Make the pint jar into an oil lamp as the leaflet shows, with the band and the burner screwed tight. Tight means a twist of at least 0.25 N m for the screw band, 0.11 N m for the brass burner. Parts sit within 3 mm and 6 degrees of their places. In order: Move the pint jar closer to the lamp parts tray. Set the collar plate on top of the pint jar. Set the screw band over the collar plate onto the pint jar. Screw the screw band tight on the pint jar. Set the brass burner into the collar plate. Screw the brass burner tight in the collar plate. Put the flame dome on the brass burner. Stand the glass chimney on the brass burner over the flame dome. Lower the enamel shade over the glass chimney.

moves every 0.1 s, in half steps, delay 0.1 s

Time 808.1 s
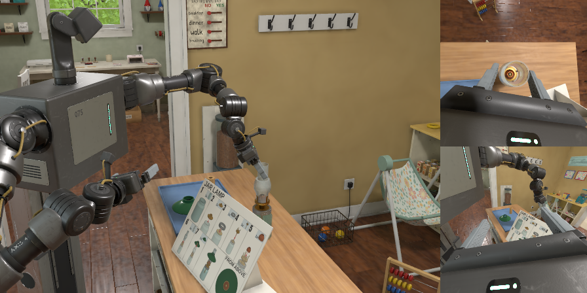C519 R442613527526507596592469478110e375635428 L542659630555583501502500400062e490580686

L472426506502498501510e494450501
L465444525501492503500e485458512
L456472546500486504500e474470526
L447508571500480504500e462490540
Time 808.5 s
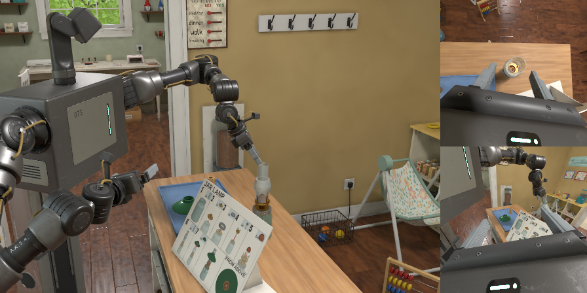C519 R441613527526507596592469478110e375635428 L535646634554584503505500400072e488572688

L441536588498474506500
L435552596498470506500
L432560594498470506500
L429562588500470504500
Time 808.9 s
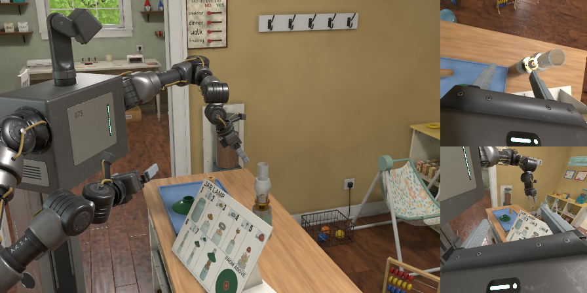C519 R441613527526507596592469478110e376635428 L523654652550586511524499403072e478574698

L422564583501470503500
L418562576501470503500
L414564571501468503500
L409564563502470501500
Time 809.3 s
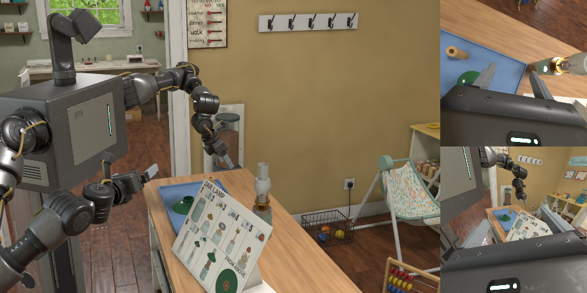C519 R441613527526507596592469478110e376635428 L506667668544587521544499410072e466582708

L404564557502470501500
L399562549503470499500
L398560544503470499500
L397564538503470499500e512532493
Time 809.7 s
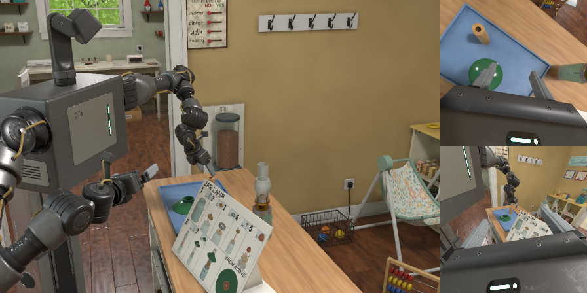C519 R441613527526507596592469478110e376635428 L486681680539587532563500422072e460587711

L402566534503472499500e512540493
L421562527503478499500e497532501
L446552520501486498500e474512512
L463542517501490498500e464498522
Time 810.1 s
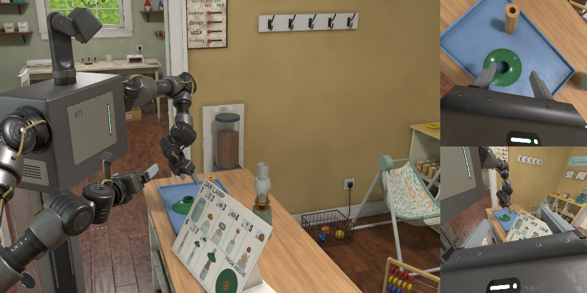C519 R441613527526507596592469478110e376635428 L470692685534586539575500434072e461594710

L474544514500494500500e464494519
L487544513499496502500e479500510
L500538512500498500500e492512502
L505520503
